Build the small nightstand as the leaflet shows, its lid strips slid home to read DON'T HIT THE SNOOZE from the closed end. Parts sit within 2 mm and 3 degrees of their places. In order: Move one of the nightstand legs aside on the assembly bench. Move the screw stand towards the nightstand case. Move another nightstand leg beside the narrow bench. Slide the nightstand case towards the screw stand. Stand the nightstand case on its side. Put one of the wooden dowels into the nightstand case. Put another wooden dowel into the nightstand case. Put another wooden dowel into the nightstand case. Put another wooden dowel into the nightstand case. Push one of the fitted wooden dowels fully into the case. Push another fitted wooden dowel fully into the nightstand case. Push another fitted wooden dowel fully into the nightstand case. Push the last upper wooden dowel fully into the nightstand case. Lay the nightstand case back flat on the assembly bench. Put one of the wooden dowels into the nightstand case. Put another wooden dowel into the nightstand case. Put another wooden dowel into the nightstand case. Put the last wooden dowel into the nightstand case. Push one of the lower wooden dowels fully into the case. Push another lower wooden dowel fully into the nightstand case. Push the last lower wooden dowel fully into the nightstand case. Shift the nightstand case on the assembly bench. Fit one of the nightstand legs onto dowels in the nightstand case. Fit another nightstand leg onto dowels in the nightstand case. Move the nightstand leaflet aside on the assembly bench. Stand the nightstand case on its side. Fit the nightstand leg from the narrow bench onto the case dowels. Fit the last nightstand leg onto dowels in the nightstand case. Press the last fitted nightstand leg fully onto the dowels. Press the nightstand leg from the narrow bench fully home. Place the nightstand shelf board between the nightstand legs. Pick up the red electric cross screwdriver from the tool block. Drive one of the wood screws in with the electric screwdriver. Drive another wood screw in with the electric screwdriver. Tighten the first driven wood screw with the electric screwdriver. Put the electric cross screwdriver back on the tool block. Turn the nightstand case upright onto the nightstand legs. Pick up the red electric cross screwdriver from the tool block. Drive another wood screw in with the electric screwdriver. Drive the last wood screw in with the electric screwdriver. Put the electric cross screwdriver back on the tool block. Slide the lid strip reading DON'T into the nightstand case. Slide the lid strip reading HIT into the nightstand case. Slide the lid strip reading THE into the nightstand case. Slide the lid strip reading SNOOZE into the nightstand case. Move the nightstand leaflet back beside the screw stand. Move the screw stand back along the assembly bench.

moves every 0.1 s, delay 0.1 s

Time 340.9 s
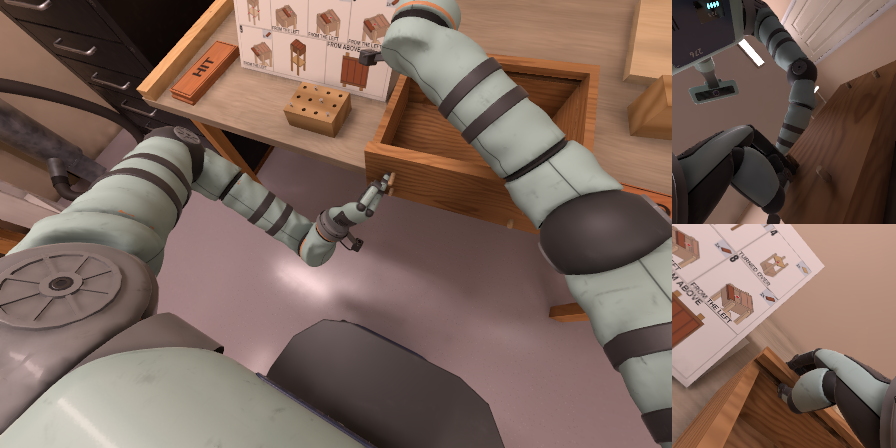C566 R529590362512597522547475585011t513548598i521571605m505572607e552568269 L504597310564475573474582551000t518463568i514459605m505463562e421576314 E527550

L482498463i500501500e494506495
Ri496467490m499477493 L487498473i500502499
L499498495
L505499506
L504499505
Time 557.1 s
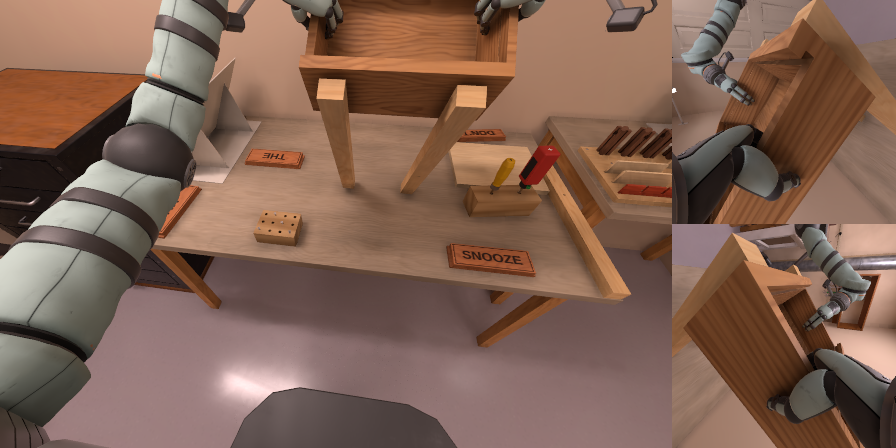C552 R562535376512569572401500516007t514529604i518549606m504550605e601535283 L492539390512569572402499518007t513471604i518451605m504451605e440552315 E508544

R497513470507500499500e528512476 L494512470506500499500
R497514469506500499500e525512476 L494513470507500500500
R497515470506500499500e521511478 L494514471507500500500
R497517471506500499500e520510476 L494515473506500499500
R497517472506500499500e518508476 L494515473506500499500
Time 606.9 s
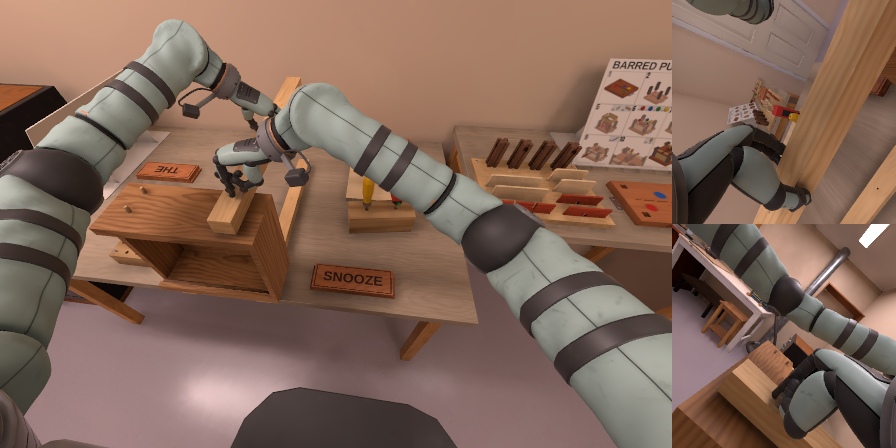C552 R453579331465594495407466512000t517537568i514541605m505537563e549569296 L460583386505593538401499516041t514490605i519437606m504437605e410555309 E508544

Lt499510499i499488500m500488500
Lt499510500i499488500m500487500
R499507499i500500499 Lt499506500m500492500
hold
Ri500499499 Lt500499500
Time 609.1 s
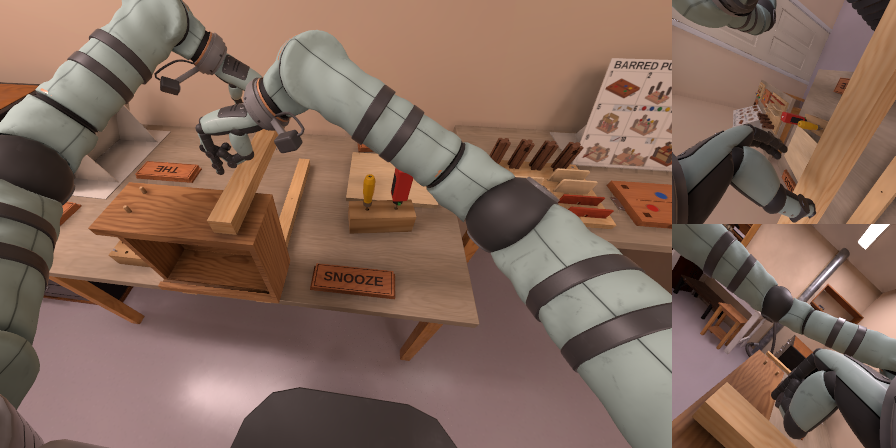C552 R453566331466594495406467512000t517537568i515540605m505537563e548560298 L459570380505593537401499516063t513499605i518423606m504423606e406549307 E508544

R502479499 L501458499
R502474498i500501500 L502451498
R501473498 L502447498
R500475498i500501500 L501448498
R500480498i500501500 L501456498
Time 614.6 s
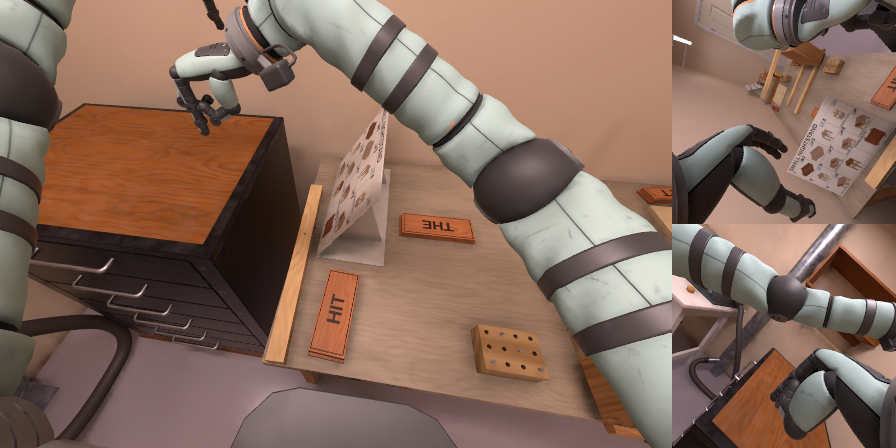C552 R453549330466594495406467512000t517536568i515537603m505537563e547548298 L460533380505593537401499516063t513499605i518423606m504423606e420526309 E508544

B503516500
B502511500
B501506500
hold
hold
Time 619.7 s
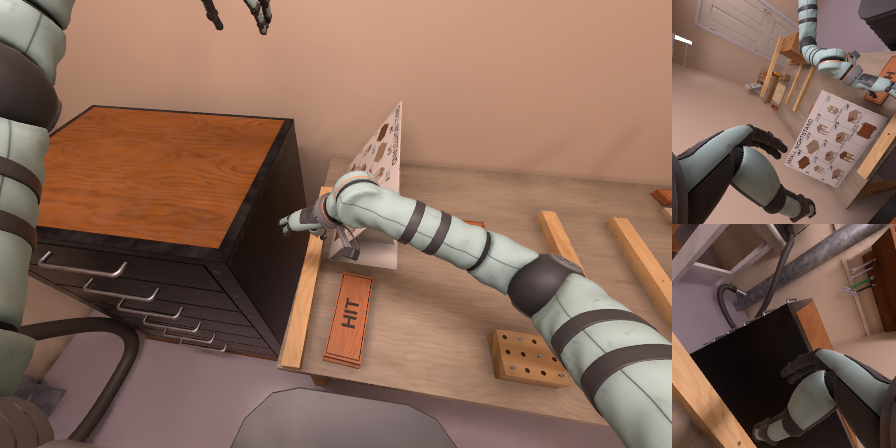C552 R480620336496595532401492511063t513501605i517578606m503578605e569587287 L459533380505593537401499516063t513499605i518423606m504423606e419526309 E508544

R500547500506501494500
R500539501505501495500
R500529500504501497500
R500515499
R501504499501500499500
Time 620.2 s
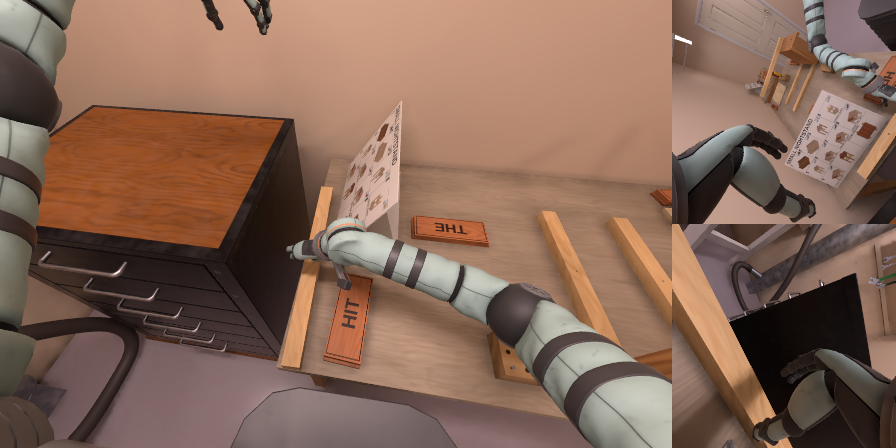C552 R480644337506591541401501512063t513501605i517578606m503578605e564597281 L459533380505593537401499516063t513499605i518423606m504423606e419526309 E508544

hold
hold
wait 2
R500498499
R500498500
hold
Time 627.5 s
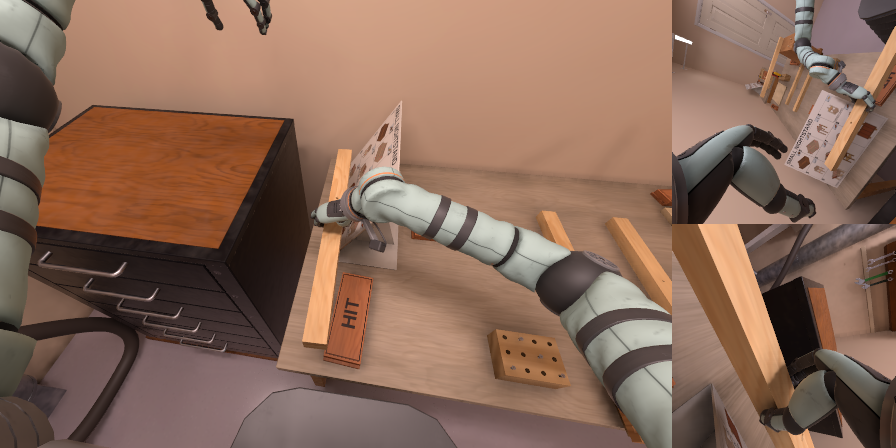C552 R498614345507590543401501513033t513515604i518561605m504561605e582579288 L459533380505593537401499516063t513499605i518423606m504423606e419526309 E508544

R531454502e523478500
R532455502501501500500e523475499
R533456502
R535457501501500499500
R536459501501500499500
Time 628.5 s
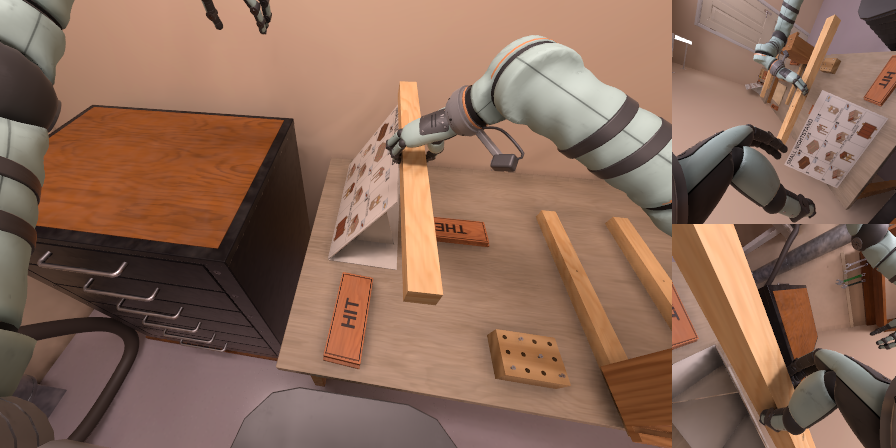C552 R534574347509589544401502515033t513515605i518561605m504561605e605557281 L459533380505593537401499516063t513499605i518423606m504423606e419526309 E508544

R546478503501501499500
R540484502
R530490501
R516494500
R505497499
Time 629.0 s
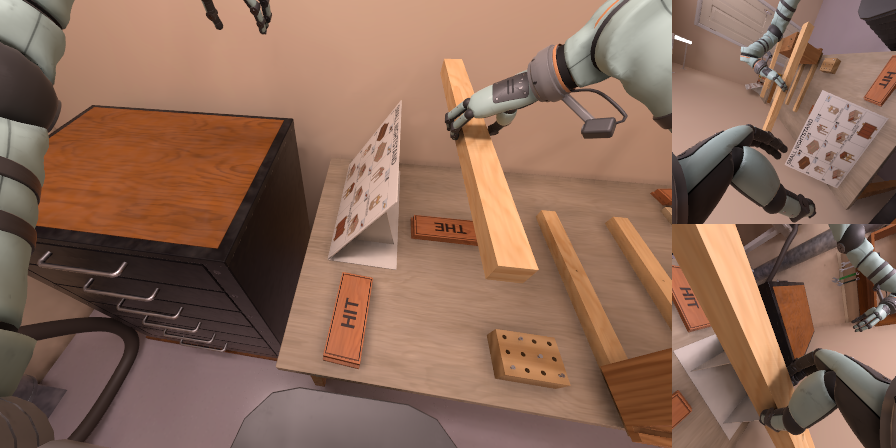C552 R556565349510589545401503516033t513515605i518561605m504561605e613552273 L459533380505593537401499516063t513499605i518423606m504423606e418526309 E508544

hold
hold
hold
Rt504534488
hold
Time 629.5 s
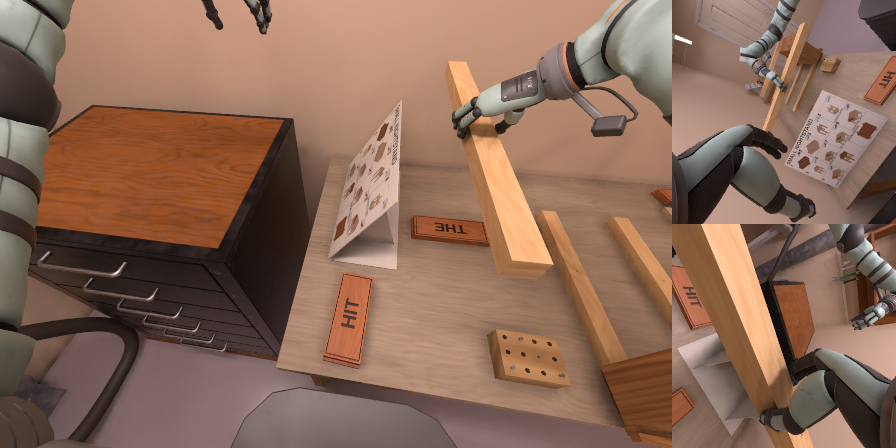C552 R557564349510589545401503516033t513515605i518561605m504561605e614551273 L459533380505593537401499516063t513499605i518423606m504423606e419526309 E508544

R499498498
hold
hold
hold
B500498500
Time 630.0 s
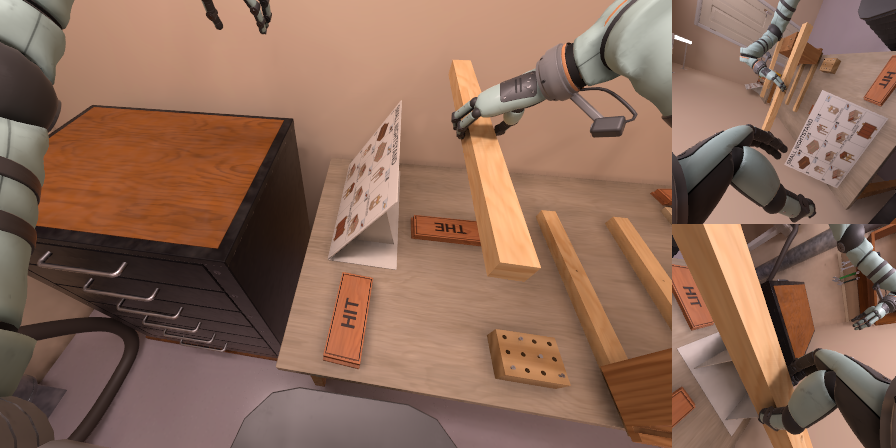C552 R557565349510589545401503516033t515515604i518561605m504561605e614552273 L459533380505593537401499516063t513499605i518423606m504423606e418526309 E508544

B498492500
B496482500
B493471499
Rt501534488i499477492 B491462499
B490455499
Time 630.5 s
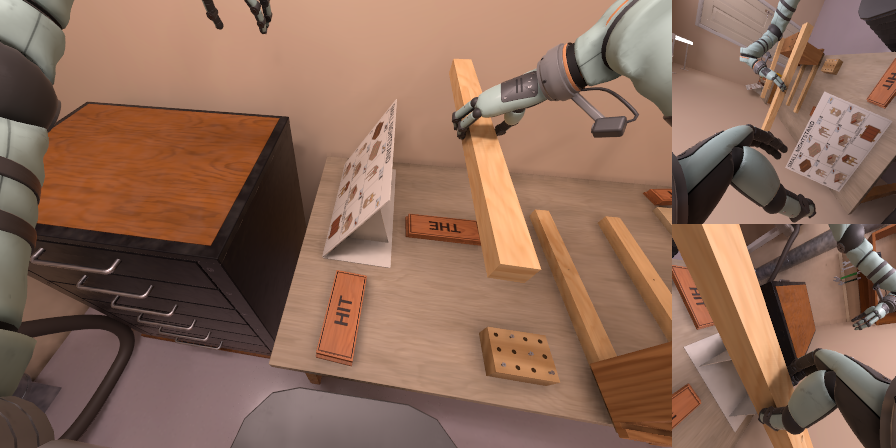C552 R558564349511589545401504516033t515515604i518561605m504561605e617551271 L460533380505593537401499516063t513499605i518423606m504423606e421526308 E508544

B489448499
B487442498
B486438498
B486436499
B485435499
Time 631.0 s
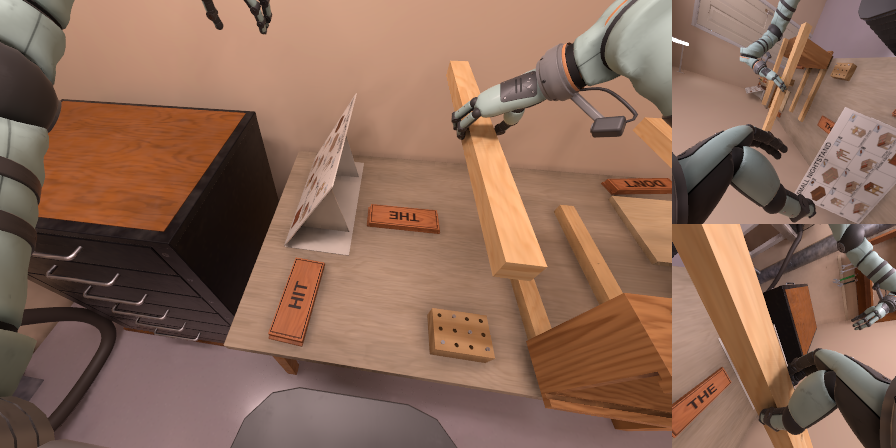C552 R557565349510589545401503516033t514515604i518561605m504561605e614551272 L459533380505593537401499516063t513499605i518423606m504423606e419526309 E508544

B485435498
B486436498
B487440498
B487445499
B489451499
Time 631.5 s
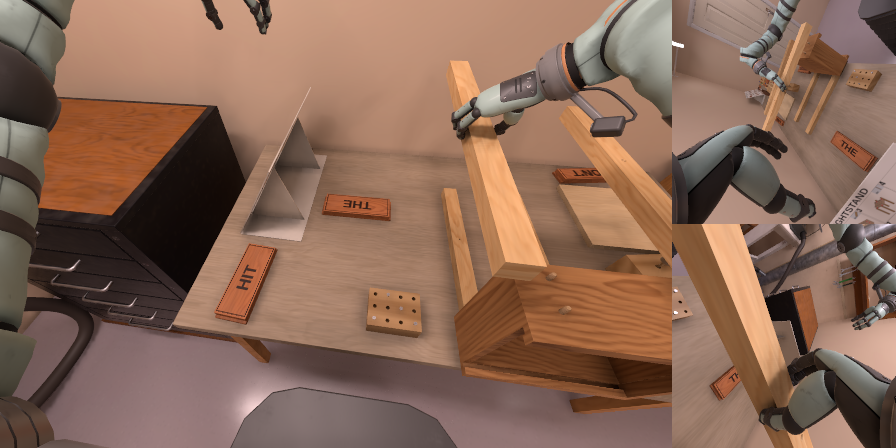C552 R557565350510589545401503516033t514515604i518561605m504561605e616552272 L459533380504593537401498516063t513499605i518423606m504423606e420526308 E508544

B491458499
B492466499
B494476499
B497486500
B499494500
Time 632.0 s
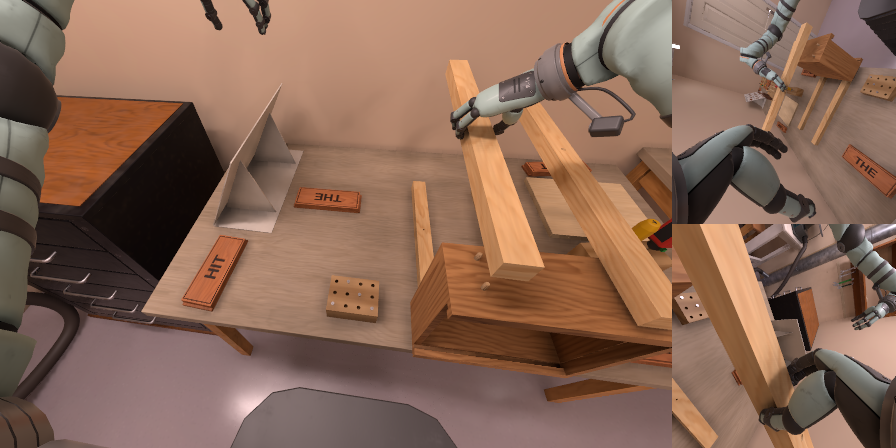C552 R557565350510589545401503516033t514515604i519561605m504561605e612552274 L459532381504593537401498516063t513499605i518423606m504423606e417526310 E508544

hold
hold
hold
hold
hold
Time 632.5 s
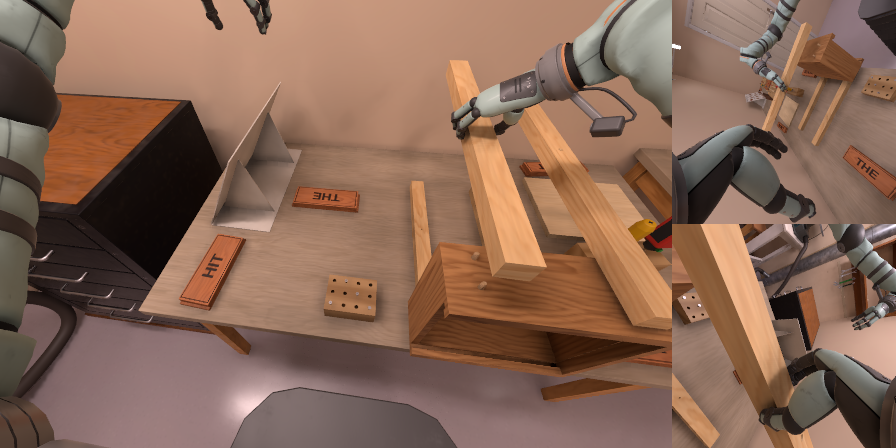C552 R557565349510589545401503516033t514515604i519561605m504561605e614552272 L459533380505593537401499516063t513499605i518423606m504423606e419526309 E508544

hold
hold
hold
hold
Li500499499
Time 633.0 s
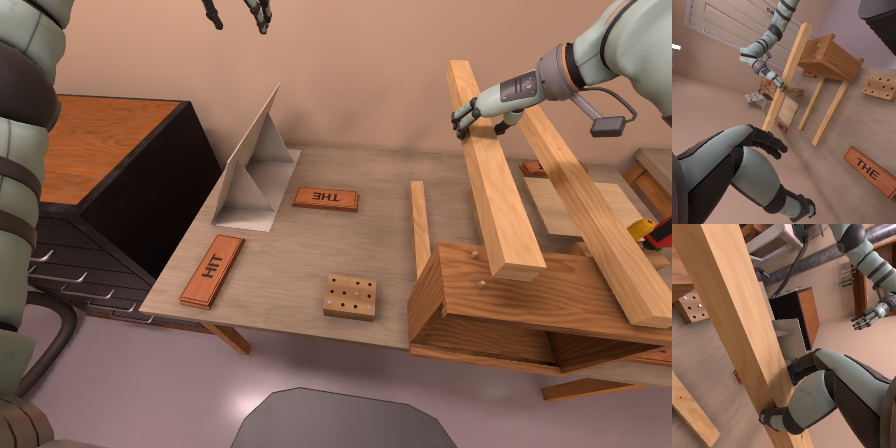C552 R557565349510589545401503516033t514515604i519561605m504561605e614552273 L459533380505593537401499516063t513499605i518423606m504423606e419526309 E508544

Lt516492501i500493498m500496500
Lt539470494i502480494m500485500
Lt546448480i503468485m500463492
Lt528435465i504467480m500458483
Lt496440462i503480486m500472485
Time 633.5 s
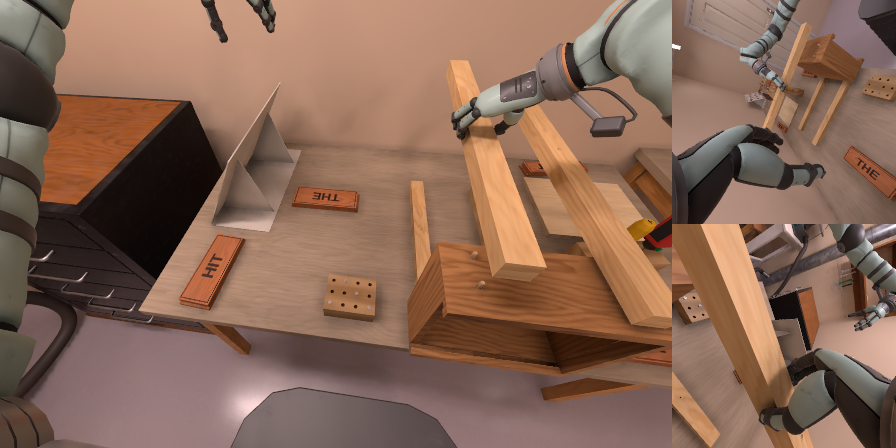C552 R557565349510589545401503516033t514515604i519561605m504561605e614552273 L459533380505593537401499516054t559463594i520397596m504395603e418526309 E508544

Rt501534488 Lt484462475i502491492
Lt487483489i500497497m500495496
Lt495498500i497509508m500506504
Lt497512508i492534521m499541516
Lt490525511i492561521m500577499
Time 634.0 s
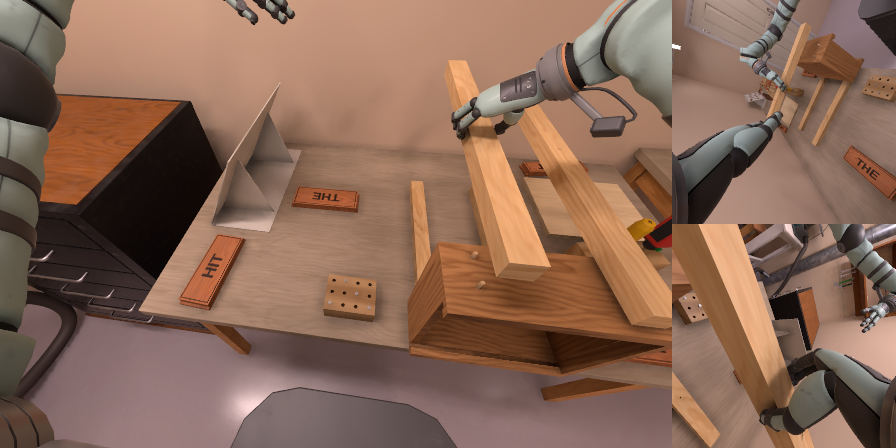C552 R557565349510589545401503516033t513515604i519561605m504561605e614552273 L459533380505593537401499516022t550415564i521384586m504377591e418526309 E508544

Lt480535505i496561511m502574472
Lt473536496i500545500m503543458
Lt481525495i501522497
Lt490513496i500508498
Lt496504498i501504499
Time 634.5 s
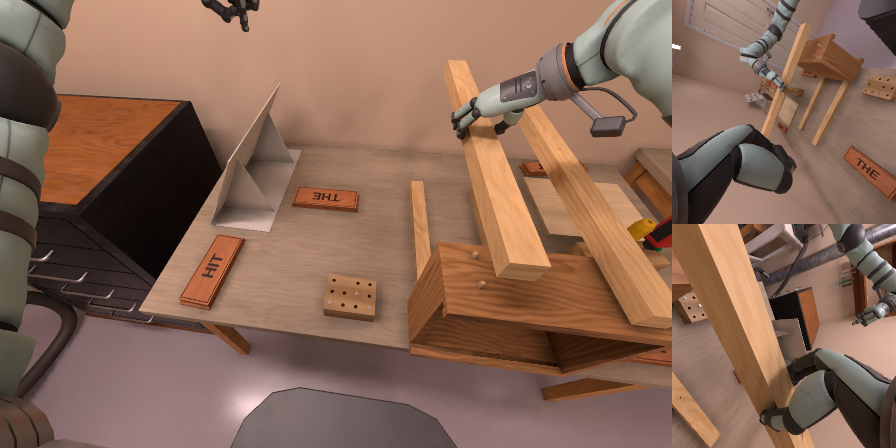C552 R557565349510589545401503516033t513515604i519561605m504561605e614552273 L459533380505593537401499516000t523457570i514455606m505462566e419526309 E508544

L502499495500499500500t499502499
R499499498 L512502486499497498500t499501499
R498501497500499500500 L523506476497495496500t499501499
R497502496 L531509468496493495500
R498502496500499500500 L536511464495492494500t498501500i500501500
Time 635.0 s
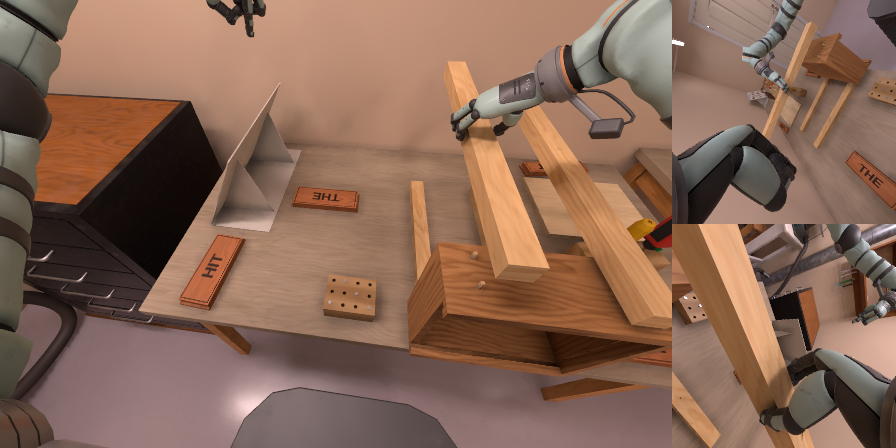C552 R557566349510589545401503515033t513515604i519561605m504561605e614552272 L465534375505593536401501511000t519462568i515459605m505463563e413530308 E508544

R499504497 L537511462495491494500
R499505498 L538511463495491494500t499500500
R500505499 L538511463495492494500
R500505499 L538510463494492494500
R499505498 L537510463494492493500
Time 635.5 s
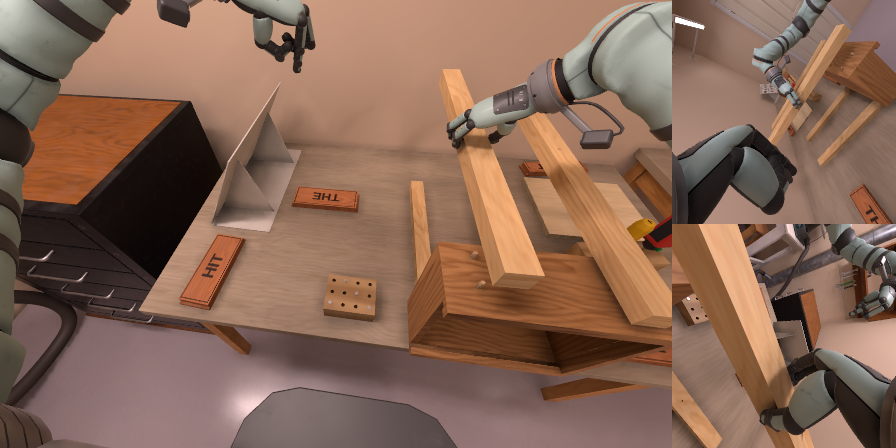C552 R556569349509589545401503514033t513515604i519561605m504561605e614554272 L485541356509595529401511494000t517463568i515460605m505463563e406535306 E508544

R499504498 L537511463495492493500
R500503498 L537511462495491494500
R500503498 L537510462495491494500
R499503498 L537510463495492494500
R499502498 L537511464495492494500
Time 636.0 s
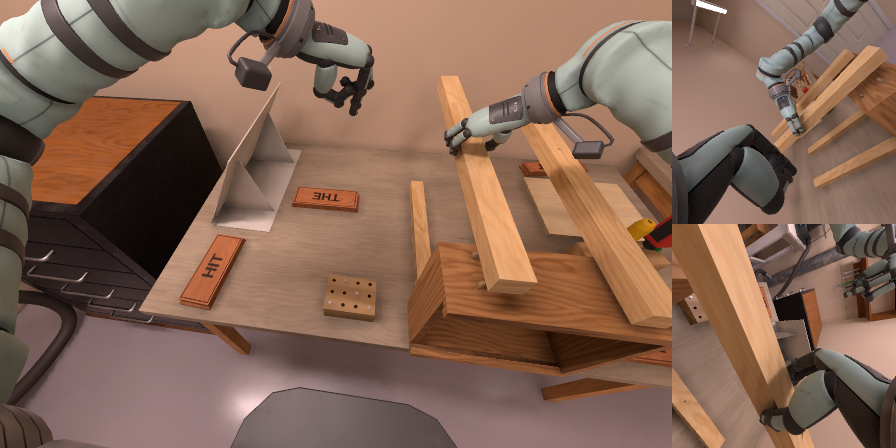C552 R557573349509589545401503514033t513515604i519561605m504561605e614556272 L505548336515596522405521476000t517463568i515460605m505463563e409535308 E508544

R500501499 L537511464495492494500
R500501499 L536510463495492494500
R499501498 L536510463495491494500
R499500498 L536510463495491494500
R499500498 L536510463495491494500
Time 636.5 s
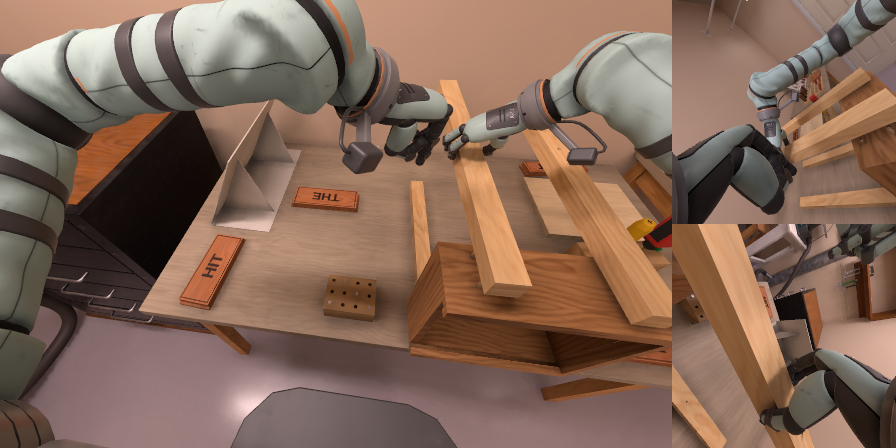C552 R556575349509589545401503514033t513515604i519561605m504561605e614558271 L526555316522596516413527459000t517463568i515460605m505463563e424532312 E508544

R499500498 L535510464496492494500
R499499499 L531509468496493494500
R499499499 L525507474496493495500
R498500499t503534488 L517505481497495497500
L510502487499497498500
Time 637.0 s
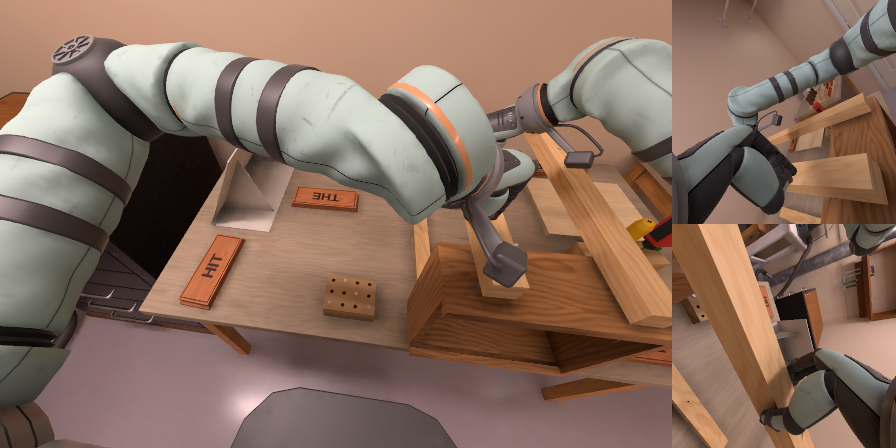C552 R556576349509589545401503514033t513515604i519561605m504561605e614558271 L544560299529595513423531445000t517463568i515460605m505463563e446530314 E508544

R498498498 L504500493
hold
hold
hold
hold
L498499499
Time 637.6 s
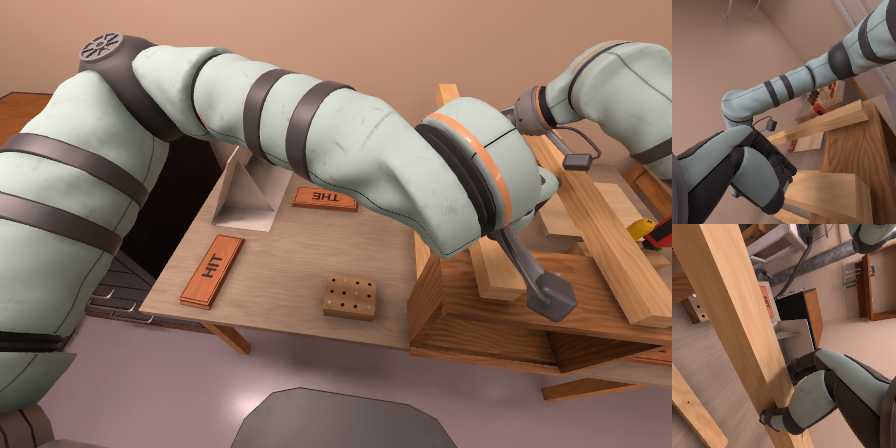C552 R556577349509589545401503514033t514515604i519561605m504561605e614559271 L548561296530594513425532442000t517463568i515460605m505463563e451529313 E508544

L497499500
hold
hold
hold
L500498500
L501498501
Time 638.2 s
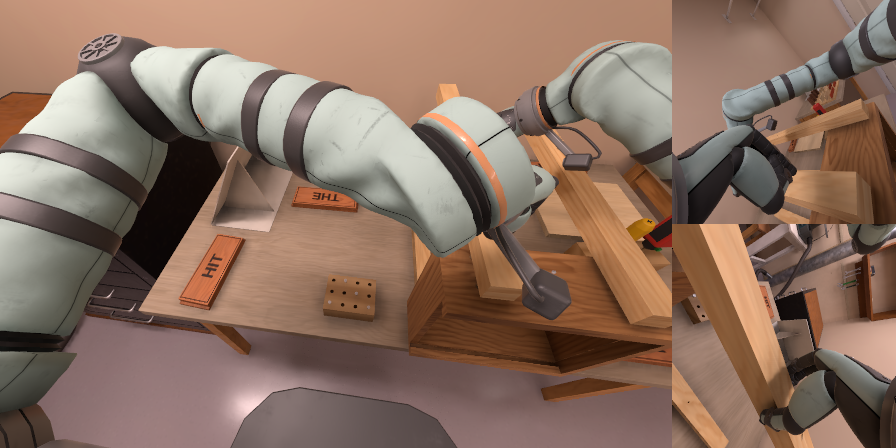C552 R556577349509589545401503514033t514515604i519561605m504561605e614559271 L547562296530594512425532442000t517463568i515460605m505463563e451530313 E508544

L501499501
L500499500
hold
L499498499
hold
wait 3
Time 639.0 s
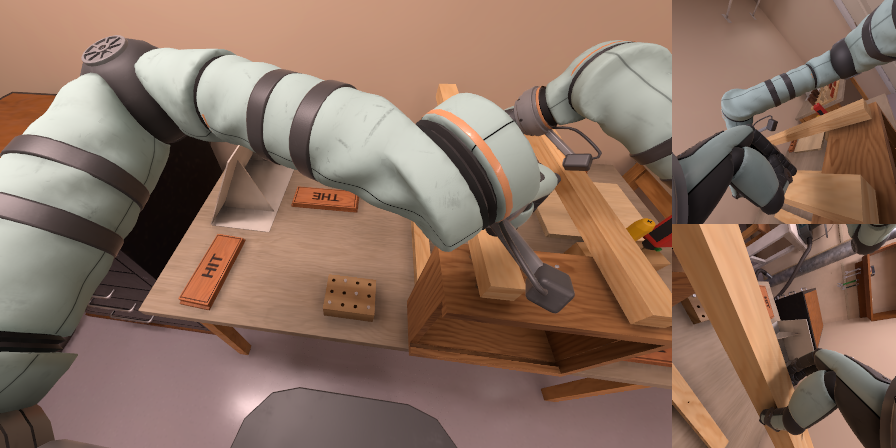C552 R556577349509589545401503514033t514515604i519561605m504561605e614559271 L548562297530594513425532442000t517463568i515460605m505463563e451530313 E508544

hold
R498500499501500500500 L499506499
R498503499 L499514499
R499504499501499501500 L498517498
R499503499 L498517498
R498502499 L499516499
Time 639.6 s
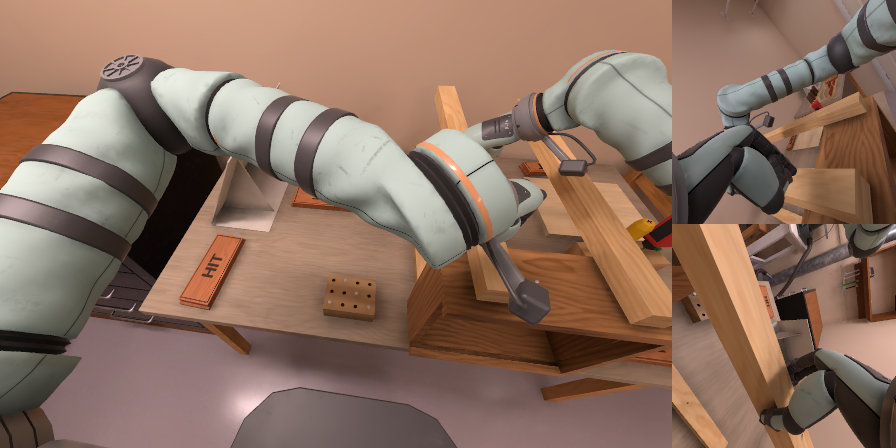C552 R556579349508588546401502514033t514515604i519561605m504561605e614560271 L548568297530594513425532442000t517463568i515460605m505463563e451534314 E508544

R498502499501500500500 L499514499
L498508498
hold
hold
L499498499
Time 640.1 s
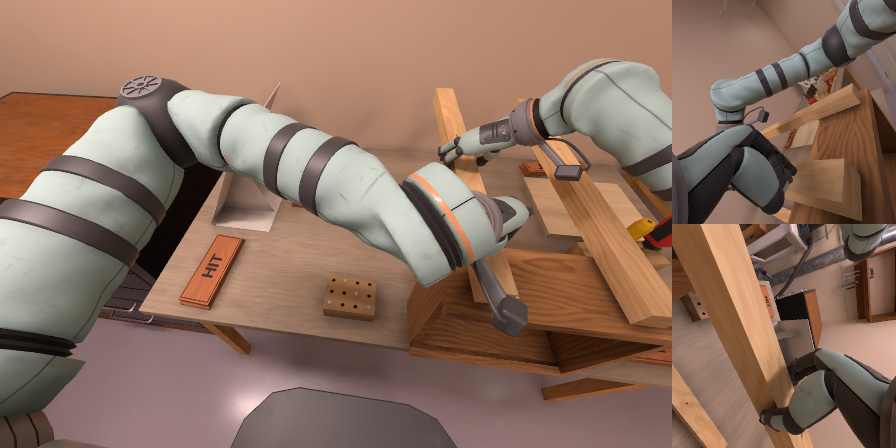C552 R556581349508588547401502513033t514515604i519561605m504561605e614562270 L548573297530594513425532442000t517463568i515460605m505463563e452539314 E508544

hold
hold
Rt504534488i498477492
hold
hold
R499499499500501501500 L499501499
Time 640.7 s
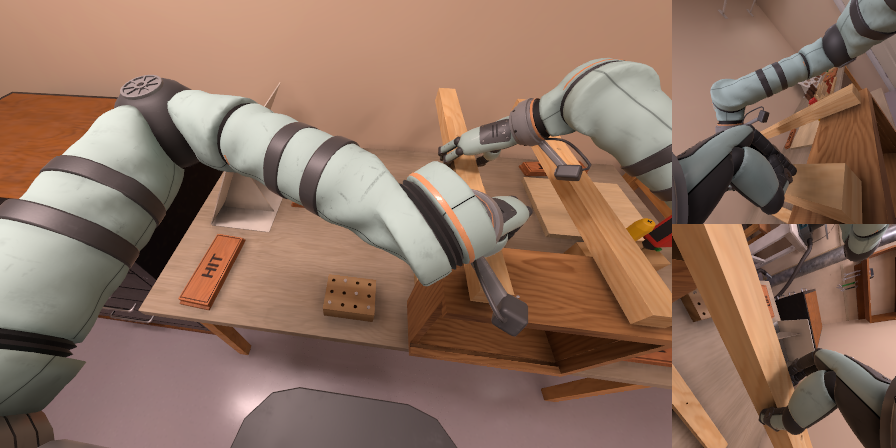C552 R556581349508588547401502513033t515515605i517561605m504561605e614562270 L548573297530594512425532442000t517463568i515460605m505463563e452539314 E508544

R499501499499501501500 L499504499
R498502498t500534488i500477493 L498505498
R498501498 L498504498
hold
Rt499534488
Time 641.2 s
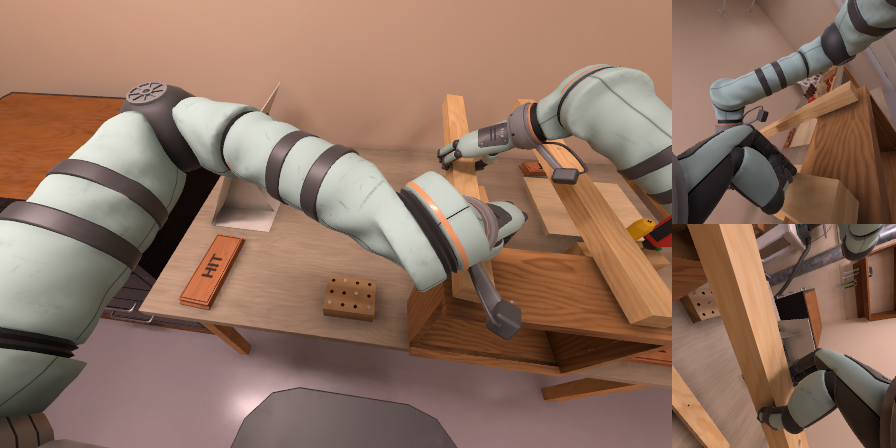C552 R556583349507589546401501514033t517515604i515561605m503560605e614563270 L548576297530594513425532442000t517463568i515460605m505463563e452540314 E508544

L499499499
hold
Rt498533488
L498503499
L498507499
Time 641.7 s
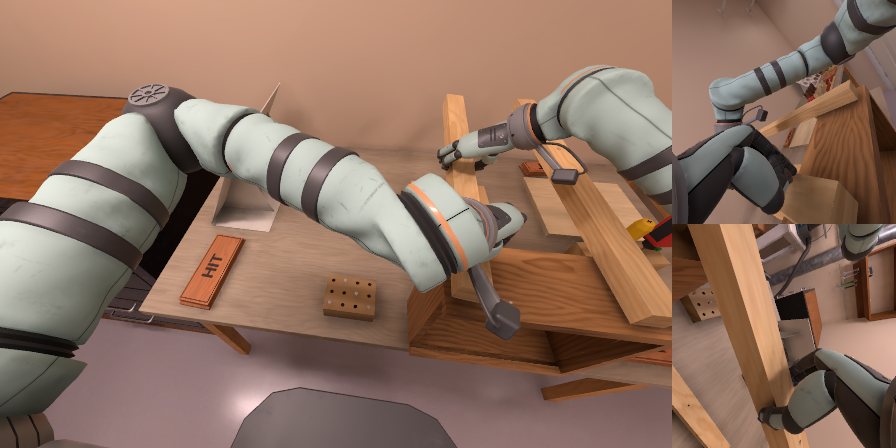C552 R556583349507589546401501514033t516515604i515561605m503560605e614563270 L548576297530594512425532442000t517463568i515460605m505463563e452541315 E508544

L498509498
L499511499
Rt498533488m501488496 L501510499
hold
L502510500i500501500
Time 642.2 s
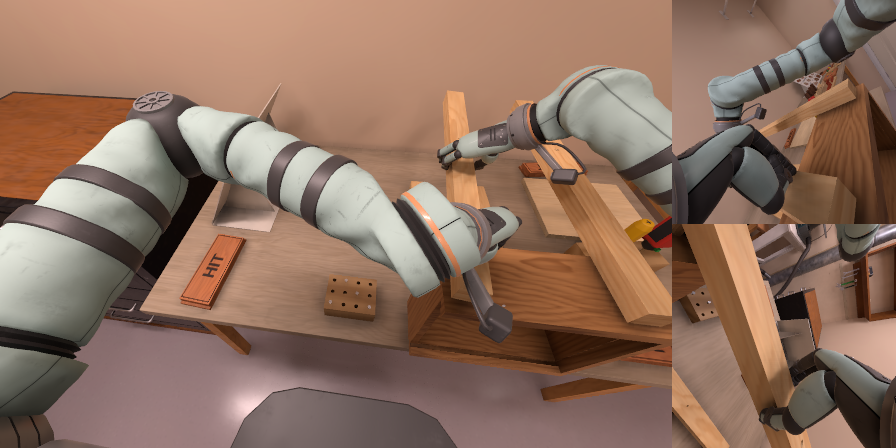C552 R556582350507588546401501515033t514515604i515561605m503560605e615563271 L548578298531594513425533443000t517463568i515459605m505463563e452543315 E508544

R501499500
L501509499
L501507499i499500500
hold
hold
Rt497533488i502477492 Li500501500
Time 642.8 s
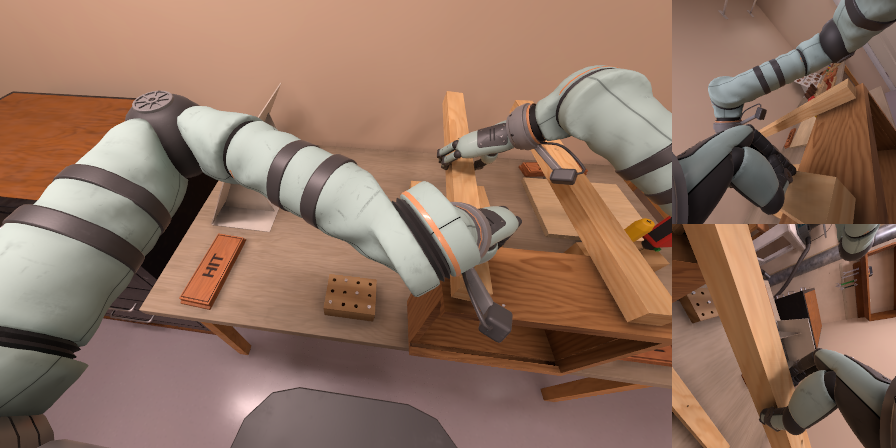C552 R556583350507589546401501515033t514515604i515561605m503560605e615563271 L548578298531594513425533442000t517463568i514459605m505463563e452543315 E508544

hold
hold
hold
R500497499500497499500 L502502499
R500496499499494499500 L502496499
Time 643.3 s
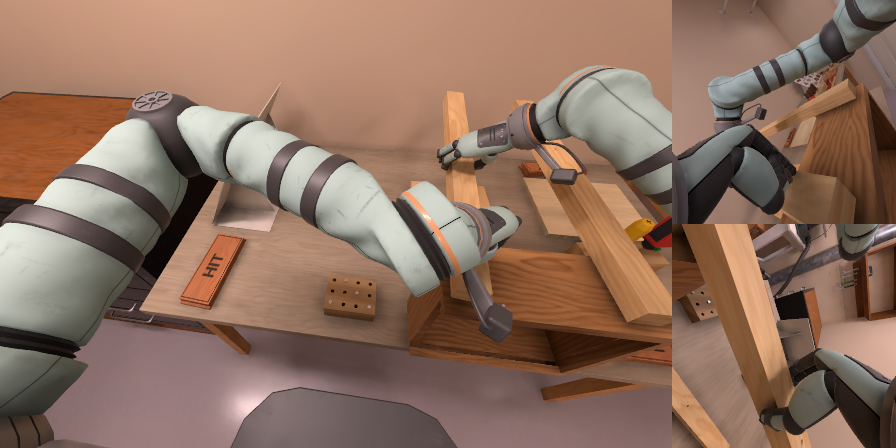C552 R556582350507589546401501514033t514515604i515561605m503560605e615563271 L548578298531594513425533442000t517463568i514459605m505463563e452543315 E508544

R500495499499493498500 L501491499
R499494498500494498500 L500488498i500501500
R498495497500496499500 L498491497i499500500
Li500499500
Rt506533489i501479493 Li500499500
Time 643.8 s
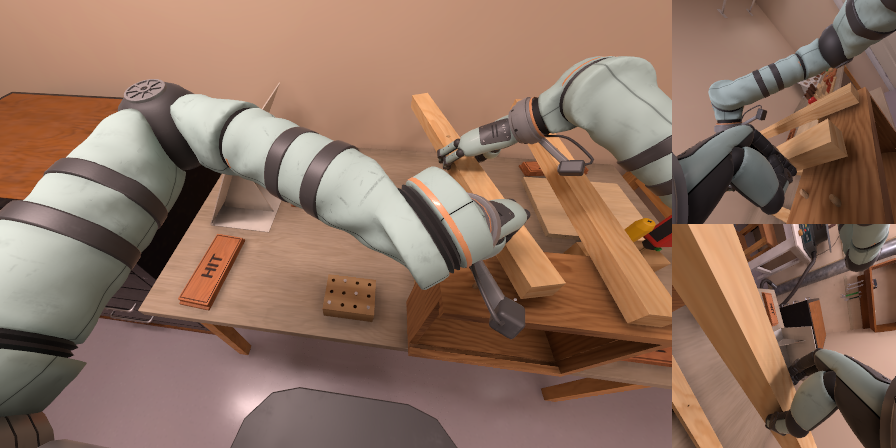C552 R556581349505589545400503505033t506515604i516560605m504562605e613562271 L548574297530594513425532442000t517463568i514460604m505463563e452540314 E508544

hold
Rt507533489
Li500499500
Rt508533489
Li500499500
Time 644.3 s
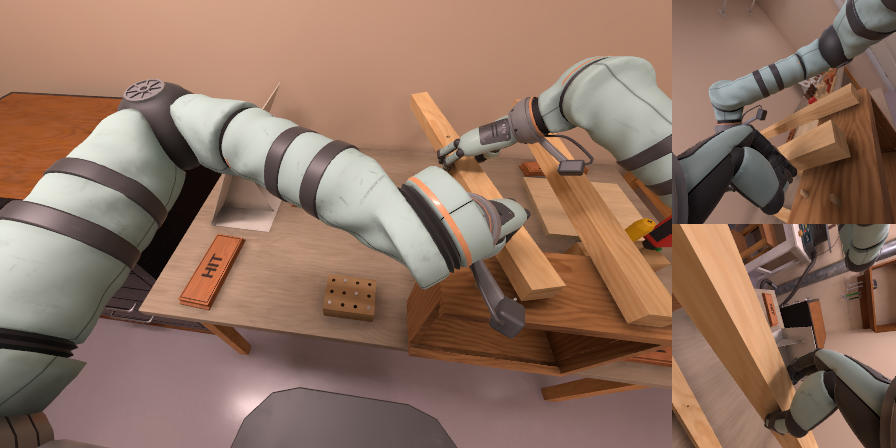C552 R556581349505589545400503505033t508515604i519560605m505562605e613562272 L548574297530594512425532442000t517463568i515462604m505463563e452540314 E508544

Rt508534489i498479493 Li500499500
L499498499
Li500499500
hold
Li500499500
